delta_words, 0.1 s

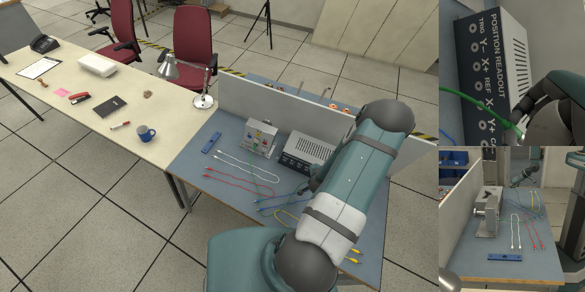R 472 851 430, 54 84 2, 4 -4 100, 1, tips 16 34 106, 18 56 109, 6 45 63. Base. Camera 1010, 0 81 59, 100 0 0

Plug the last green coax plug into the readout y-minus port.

R right 0 tipaway 0 close 1t500501499i502492495m500501499 B500500500
